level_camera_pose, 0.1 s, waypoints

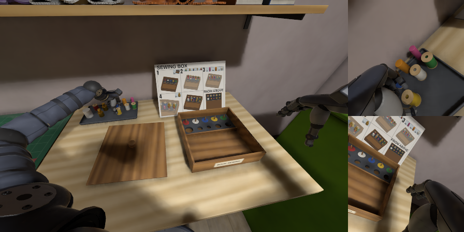R 363 273 257, 0 100 0, 0 0 100, 96, tips 15 -12 123, 21 106 124, 4 106 125, -13 107 122, -28 104 102. L -342 470 588, 0 100 0, 0 0 -100, 22, tips 15 -21 124, 16 -73 125, 6 -43 74, -10 -40 66, -21 -39 60. Base. Head 20 42. Camera 1310, 0 67 74, 100 0 0
R591568314500600500500500600096t500500500i500500500m500500500r500500500l500500500 L414618397500600500500500400022t500500500i500500500m500500500r500500500l500500500 B500500500 E500500

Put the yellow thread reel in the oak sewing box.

R591568314500600500501500600096 L414618397500600500500500400010t500492500i499509500l501500500 B500500499 E499504
